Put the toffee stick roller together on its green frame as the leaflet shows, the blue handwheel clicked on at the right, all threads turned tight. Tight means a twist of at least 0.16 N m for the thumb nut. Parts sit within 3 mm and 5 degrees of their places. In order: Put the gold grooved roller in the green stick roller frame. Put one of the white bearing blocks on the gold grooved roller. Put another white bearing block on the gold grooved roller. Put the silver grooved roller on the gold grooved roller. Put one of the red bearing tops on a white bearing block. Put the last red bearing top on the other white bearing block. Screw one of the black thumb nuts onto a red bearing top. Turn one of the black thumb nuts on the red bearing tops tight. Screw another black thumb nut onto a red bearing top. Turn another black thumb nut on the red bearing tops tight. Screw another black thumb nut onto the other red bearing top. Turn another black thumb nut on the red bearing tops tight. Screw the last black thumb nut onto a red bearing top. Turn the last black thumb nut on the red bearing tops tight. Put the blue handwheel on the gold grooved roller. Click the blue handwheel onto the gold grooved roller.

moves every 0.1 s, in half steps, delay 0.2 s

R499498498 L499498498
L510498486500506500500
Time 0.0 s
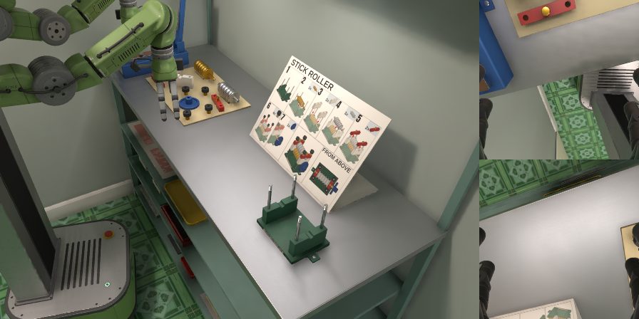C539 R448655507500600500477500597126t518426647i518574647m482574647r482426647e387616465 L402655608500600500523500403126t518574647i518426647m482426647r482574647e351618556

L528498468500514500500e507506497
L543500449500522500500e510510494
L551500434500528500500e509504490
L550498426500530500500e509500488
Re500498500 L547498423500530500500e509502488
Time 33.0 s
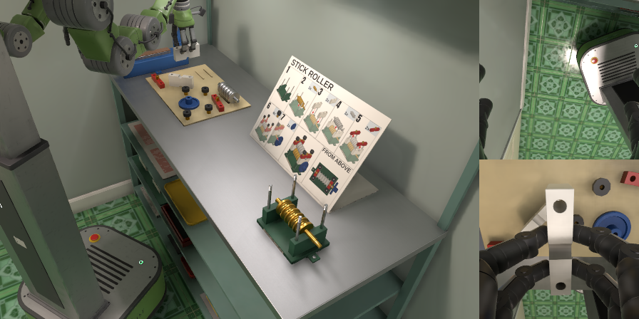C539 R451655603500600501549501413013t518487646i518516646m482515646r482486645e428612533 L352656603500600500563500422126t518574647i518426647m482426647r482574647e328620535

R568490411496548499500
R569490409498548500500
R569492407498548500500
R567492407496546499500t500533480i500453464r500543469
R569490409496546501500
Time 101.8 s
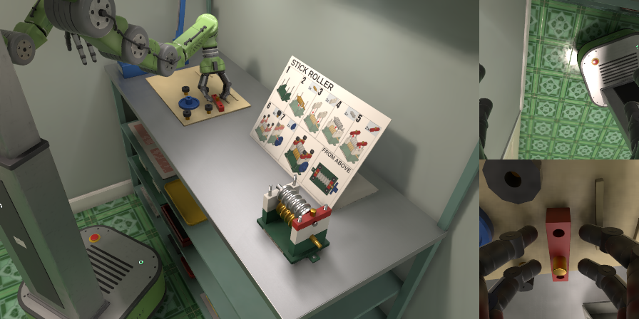C539 R479693581512593466594500535036t519474646i518526647m482526646r482474646e438632532 L352661604500600500563500422126t518574647i518426647m482426647r482574647e329626535

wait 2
R498498500t500505500i500495500m500496500r500505500
R498498501
Rt500505500i500495500m500496500
Rt500505500i500495500m500496500r500505500
Rt500505500i500495500m500496500r500505500
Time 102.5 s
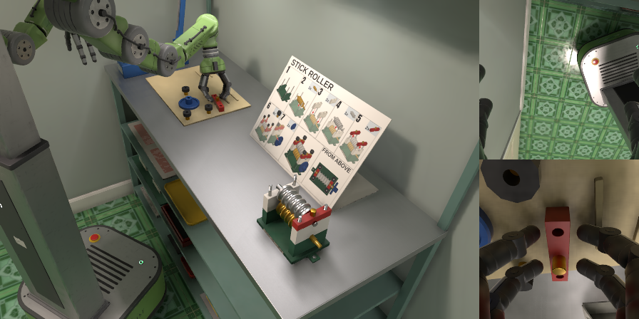C539 R479693581512593466594500535030t519477646i518523647m482523646r482477647e438632532 L352661604500600500563500422126t518574647i518426647m482426647r482574647e329626535

Rt500505500i500495500m500496500r500505500
Rt500505500i500495500m500496500r500505500
Rt500499500i500495500m500496500r500505500
Rt500499500i500500499m500496500r500505500
Ri500500499m500496500r500505500
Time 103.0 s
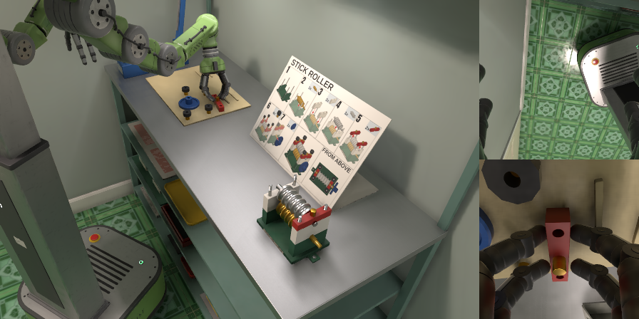C539 R479693581512593466594500535018t519483647i518517647m482518646r482484647e438632532 L352661604500600500563500422126t518574647i518426647m482426647r482574647e329626535

Rm500496501r500500499
R499496498m500496500r500499500
R499490498t500507498i500491497m500491497r500511496
R499482498t500521490i500472486m500473484r500530484
R499470498t500532481i500458472m500459470r500544469
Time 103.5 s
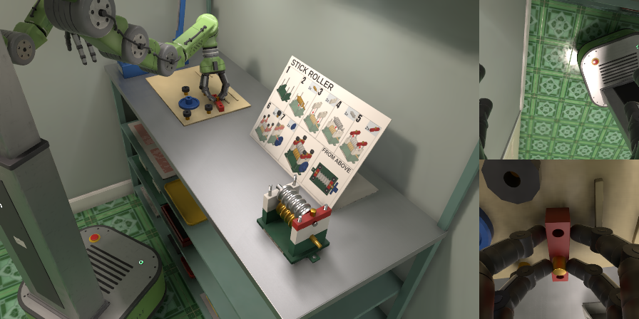C539 R479693581512593466594500535019t519482647i518517646m482514647r482486647e438632532 L352661604500600500563500422126t518574647i518426647m482426647r482574647e329626535

R500456498t500534479i500455467m500456465r500546464
R499448498t500532480i500455468r500545465
R499450498r500545466
R499468498
R499486498
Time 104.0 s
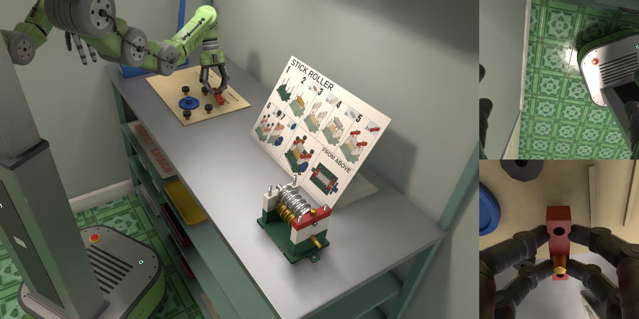C539 R479684581513593466594500535013t519486645i518515645m482511646r482489645e438631532 L352661604500600500563500422126t518574647i518426647m482426647r482574647e329626535

hold
hold
R505486479
R511476453500498500500
R516478426500494500500
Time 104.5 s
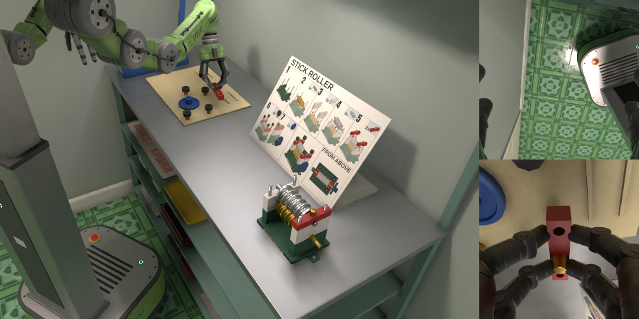C539 R479681581512593466594500535013t519486645i518515645m482511646r482489645e438630532 L352661604500600500563500422126t518574647i518426647m482426647r482574647e329626535

R521486404498490500500
R529494396498486500500
R535496395498482500500
R540498399498480500500 L500500500
R544500401498478500500
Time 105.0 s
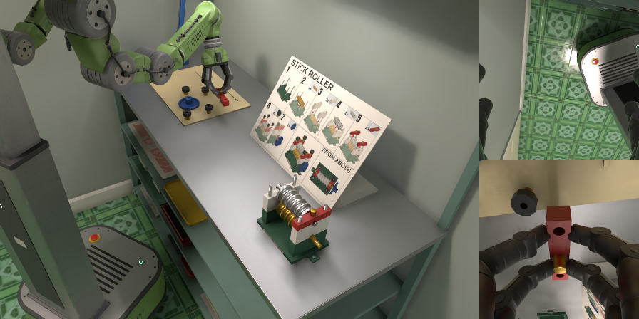C539 R484677561515593468591499542013t519486645i518515645m482511646r482489645e436632516 L352661603500600500563500422126t518574647i518426647m482426647r482574647e329626535

R546500402498476500500
R546498402498476500500
R548498400498474500500
R550500403498472500500
R551500405498470500500
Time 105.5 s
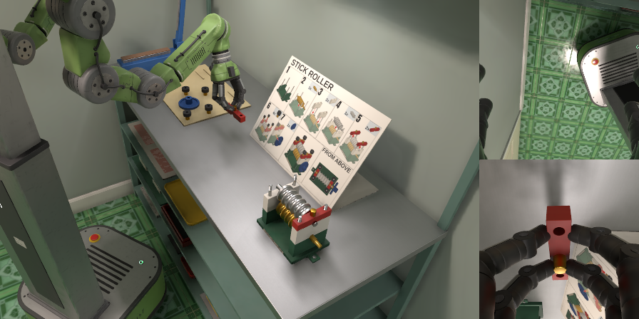C539 R496677535522593472580499560013t519486645i518515645m482511646r482489645e432640498 L352661604500600500563500422126t518574647i518426647m482426647r482574647e329626535

R551498405499470498500
R551498405499468498500
R551496407499468498500
R551494407499466498500
R551492405498466500500
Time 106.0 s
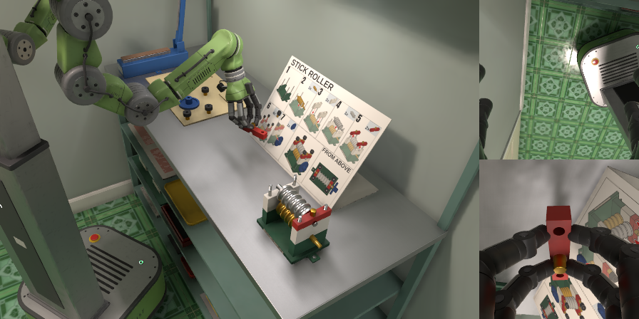C539 R510677510529593479560499580013t519486645i518515645m482511646r482489645e430645486 L352661604500600500563500422126t518574647i518426647m482426647r482574647e329626535

R551488405498464500500
R553486408499464498500
R552482410499462498500
R550476409500462498500
R541468407500460498500
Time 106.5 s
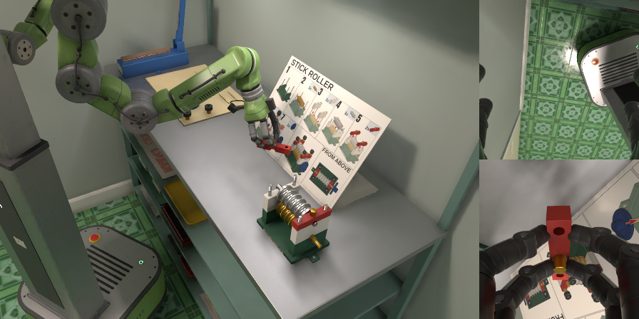C539 R524675485535593489531500595013t519486645i518515645m482511646r482489645e433646479 L352661603500600500563500422126t518574647i518426647m482426647r482574647e329626536

R529460404499460498500
R510452404499460498500
R496448404498458500500t499531482i500455467m500457467
R480446409498458500500
R469444413500456500500
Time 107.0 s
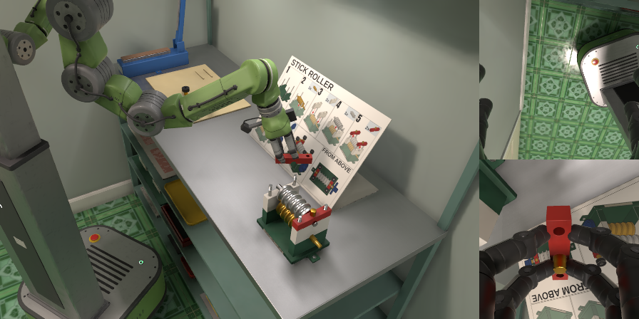C539 R534666460537593503494499600013t519486645i518515645m482511646r482489645e442641470 L352661603500600500563500422126t518574647i518426647m482426647r482574647e329626536

R463448415500458500500
R464454419498460500500
R472478438498470500500
R479500460500482500500
R488506481500492500500
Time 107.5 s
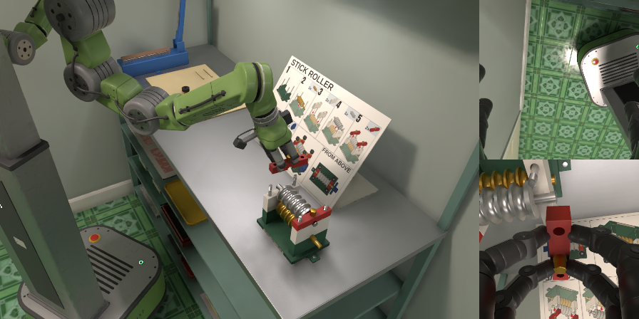C539 R527653438534593517457500590013t518486645i518515645m482512646r482489645e445631458 L352661603500600500563500422126t518574647i518426647m482426647r482574647e329626536

hold
Re486454509
Re486454509
Re486454509
Re486454509
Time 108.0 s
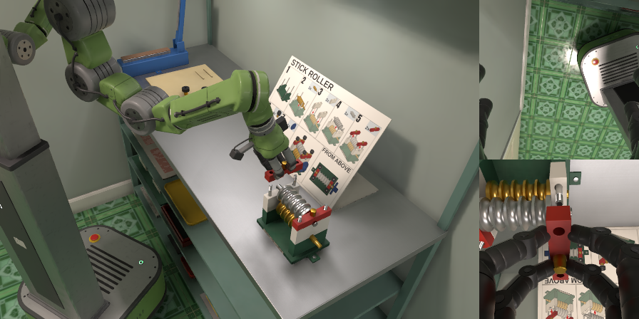C539 R524654432532593519449500586013t518486645i518515645m482512646r482489645e445629455 L352661603500600500563500422126t518574647i518426647m482426647r482574647e329626536

R496498501
hold
R496498501
Re486454509
Re486454509
hold
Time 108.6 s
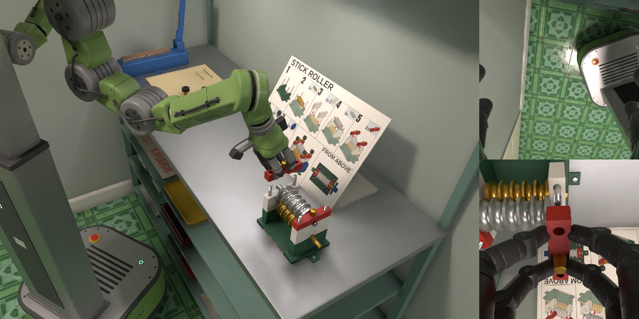C539 R524654432532593519449500586013t518486645i518515645m482512646r482489645e444629455 L352661603500600500563500422126t518574647i518426647m482426647r482574647e329626536

R498506500
R502520500502500500500
R502526500
R500522500
R498518500
R496520501
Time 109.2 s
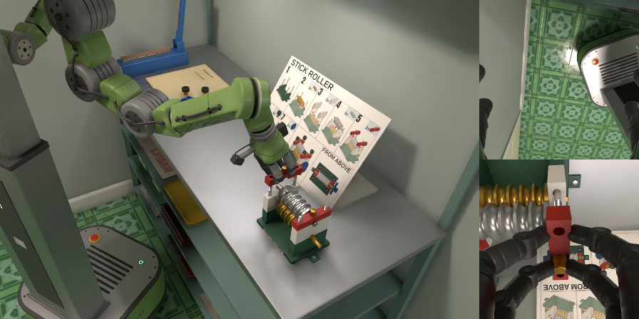C539 R525658433532593520449499586013t518486645i518515645m482512646r482489645e444631455 L352661603500600500563500422126t518574647i518426647m482426647r482574647e329626536

R496522499
R496522499
R498516500
hold
hold
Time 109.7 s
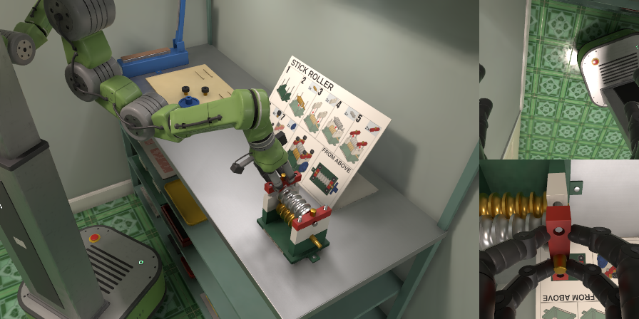C539 R525664433532593520449499586013t518486645i518515645m482512646r482489645e443634456 L352661603500600500563500422126t518574647i518426647m482426647r482574647e329626536

R496496499
hold
hold
R498504500
R498512500
hold
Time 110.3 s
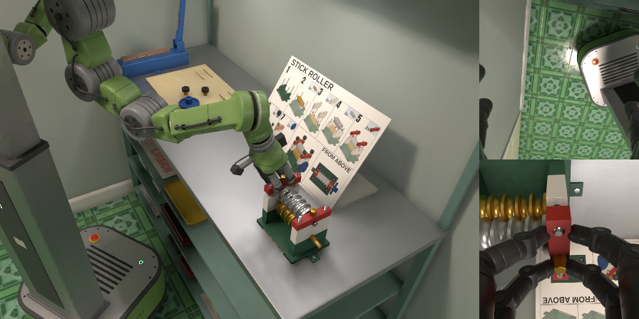C539 R525665433532593520449499586013t518486645i518515645m482512646r482489645e443635456 L352661603500600500563500422126t518574647i518426647m482426647r482574647e329626536

hold
hold
Rt500495499i500490494m500494495r500510494
Rt500481499i500509498m500508498r500492498
Rt500483498i500508498m500508498r500492498
Rt500483499i500510498m500509498r500491498
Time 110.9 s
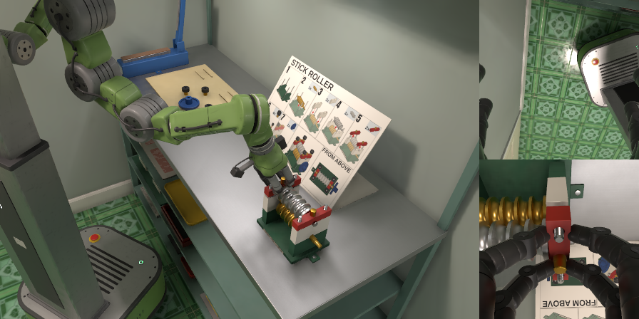C539 R525667433532593520449499586014t518485645i518515645m482512646r482489645e442636456 L352661603500600500563500422126t518574647i518426647m482426647r482574647e329626536

R496500499t500500501i500510501m500513501r500487500
Rt500507502i500504503m500507502r500491502
Rt500509502i500501503m500503503r500496503
Ri500498502
Rt500502501i500498501
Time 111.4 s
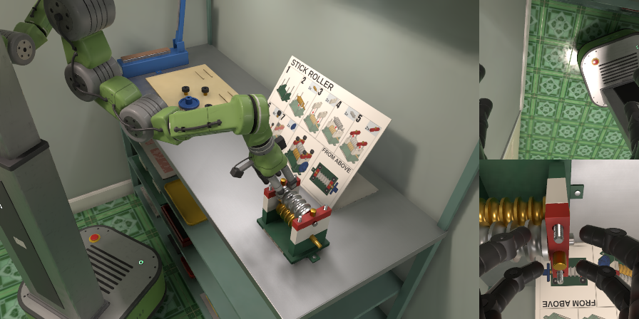C539 R525667433532593520449499586041t518470645i518527644m482525644r482475644e442636456 L352661603500600500563500422126t518574647i518426647m482426647r482574647e329626536

hold
hold
hold
R499472506500498500500t500496500i500503500m500504500r500497500
R496446516500494502500i500504500
R493442546497476503500
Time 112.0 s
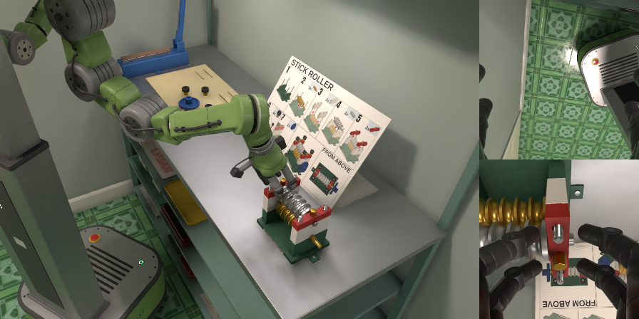C539 R525666433532593520449499586033t518476646i518525646m482525646r482475646e442636456 L352661603500600500563500422126t518574647i518426647m482426647r482574647e329626536

R492452578497458505500
R491468599495446505500
R491482607495440505500
R489492608495440505500
R487498608493440504500
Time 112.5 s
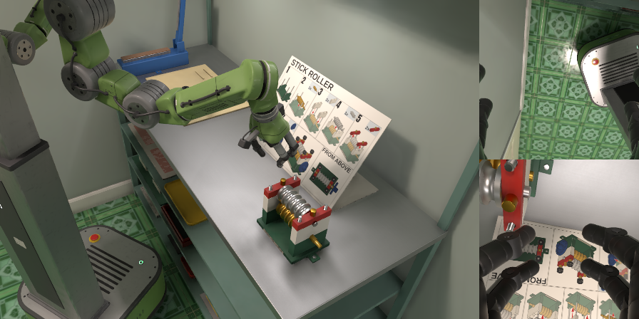C539 R523655451521594525424500565041t518472646i518529646m482529646r482472646e445628460 L352661603500600500563500422126t518574647i518426647m482426647r482574647e329626536

R483502607493440504500
R479504606493440503500
R473508605494440501500
R467510603494440501500
R462512600492440500500
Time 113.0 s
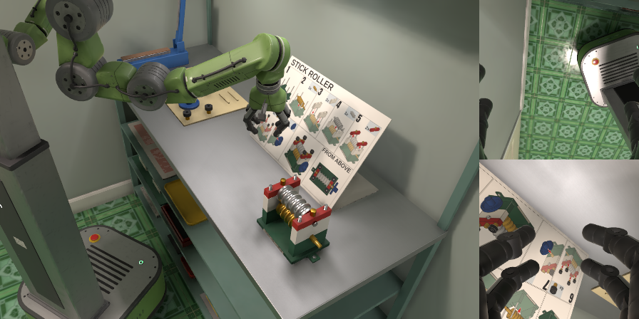C539 R519655480503597524401500515041t518472646i518529646m482529646r482472646e445621470 L352661603500600500563500422126t518574647i518426647m482426647r482574647e329626536

R458516599492440498500
R455520596494440499500
R451522595495440497500
R447522592495442497500
R447522592495442495500
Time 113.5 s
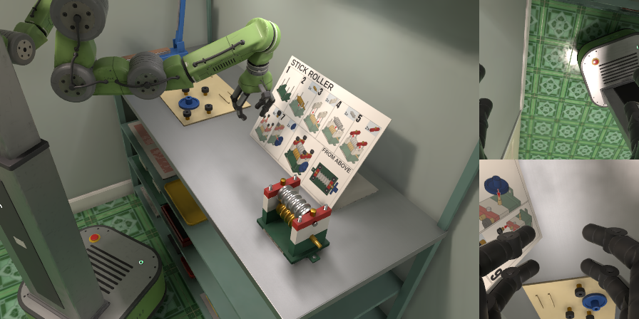C539 R508660507492599515409499459041t518472646i518529646m482529646r482472646e441619480 L352661604500600500563500422126t518574647i518426647m482426647r482574647e329626536

R447522592495440495500
R445524592495440495500
R445524592497442493500
R447524592497442493500
R447524592500440492500
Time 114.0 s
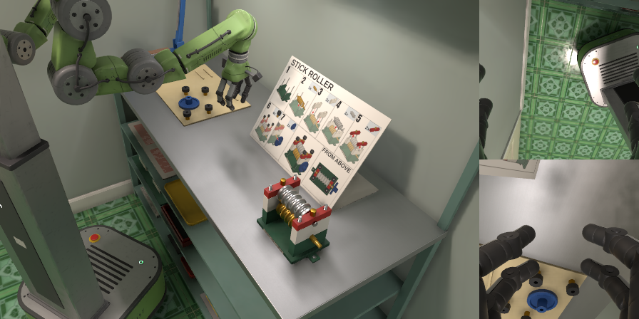C539 R494667532492600504444499417041t518472646i518529646m482529646r482472646e436621489 L352661604500600500563500422126t518574647i518426647m482426647r482574647e329626535

R448526590500440492500
R449530587502444492500
R454534580502448492500
R468538556503462495500
R480538532503478497500
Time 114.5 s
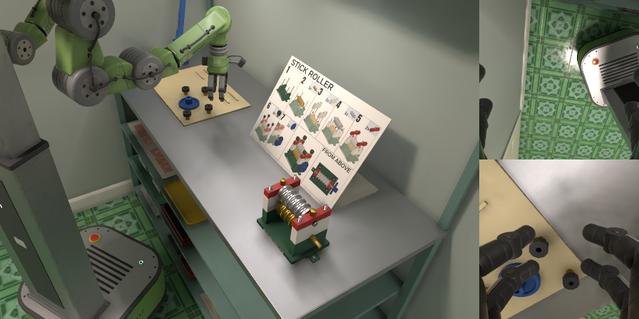C539 R481675556498600499496499400041t518472646i518529646m482529646r482472646e432624498 L352661604500600500563500422126t518574647i518426647m482426647r482574647e329626535

R491524512
hold
R501500496502500500500
hold
hold
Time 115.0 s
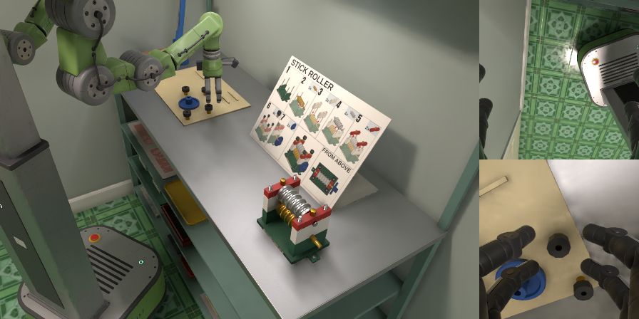C539 R477682563500600500511500401041t518472646i518529646m482529646r482472646e431627502 L352661604500600500563500422126t518574647i518426647m482426647r482574647e329626535

R500498500
hold
R498508500
R498526500
R500538500
R500542500
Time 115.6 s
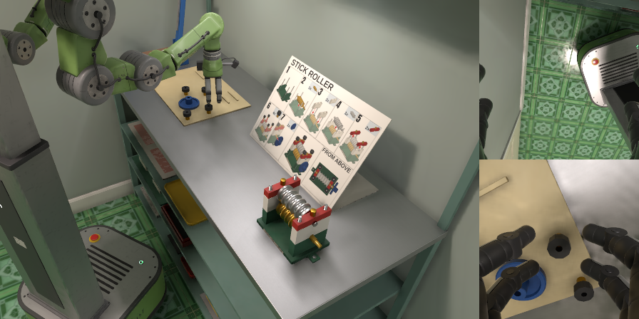C539 R477682563500600500511500401041t518472646i518529646m482529646r482472646e431627502 L352661604500600500563500422126t518574647i518426647m482426647r482574647e329626535

R498536500
R499526498
R499514498
hold
hold
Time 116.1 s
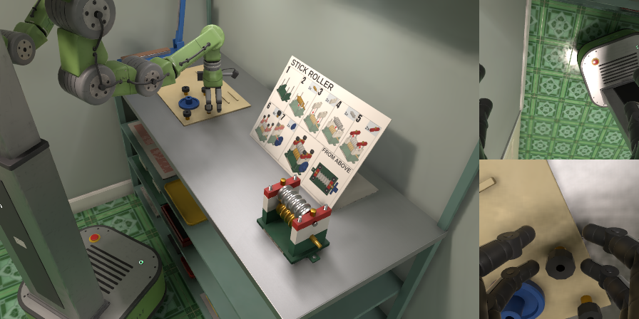C539 R477692563500600500511500401041t518472646i518529646m482529646r482472646e431631502 L352661604500600500563500422126t518574647i518426647m482426647r482574647e329626535

hold
R500500498
Rt500502500i500498500m500498500r500502500
Rt500508500i500492500m500492500r500508500
R498498500t500503500i500498500m500499500r500501500
Rt500510497i500486496m500486496r500514496
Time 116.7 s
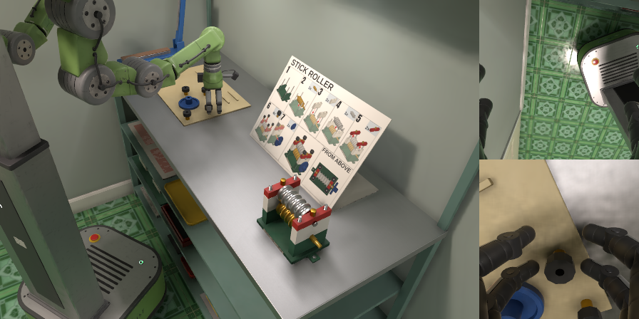C539 R477693563500600500511500401041t518472646i518529646m482528646r482472646e431632502 L352661604500600500563500422126t518574647i518426647m482426647r482574647e329626535

Rt500502500i500499500m500499500r500501500
Rt500504501i500497501m500497501r500503501
Ri500500503m500503502r500497502
Rt500502499i500496499m500496499r500504499
Rt500514494i500478491m500477491r500523491
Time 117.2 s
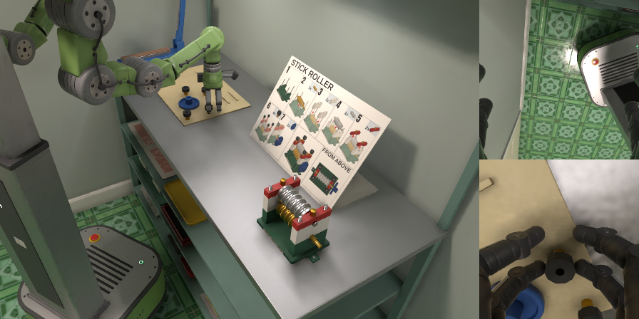C539 R477693564500600500511500401025t518480646i518521646m482522646r482479646e431632502 L352661604500600500563500422126t518574647i518426647m482426647r482574647e329626535

Rt500527487i500463480m500461480r500539480
Rt500522489i500470484m500464482r500535482
Rt500489505i500514507m500498501r500501501
Rt500488505i500516507
R499492498r500501501
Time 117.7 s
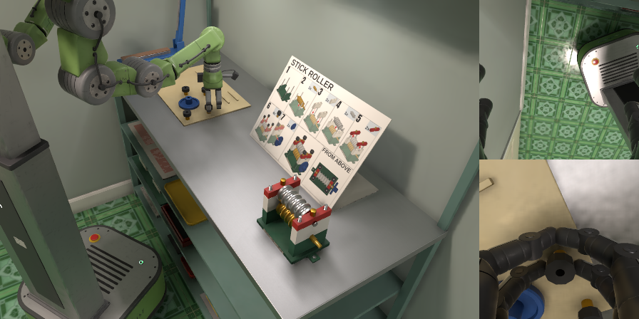C539 R477693564500600500511500401000t518493642i518503640m482520645r482482645e431632502 L352661604500600500563500422126t518574647i518426647m482426647r482574647e329626535

R499484498m500496500
R500472498m500495500r500504500
R500462498i500501500
R498454500t500501500i500499500m500494499r500505499
R498454500i500499500r500506498
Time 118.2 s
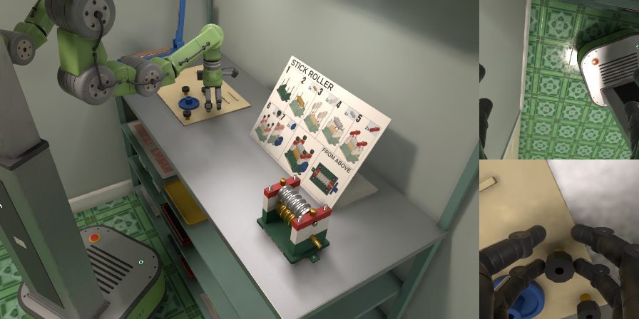C539 R477690563500600500511500401021t518481647i518518647m482521648r482479648e431631502 L352661604500600500563500422126t518574647i518426647m482426647r482574647e329626535

R499470498m500494498
Rm500493498r500507498
Rm500493497r500507498
hold
Rm500492497r500508497
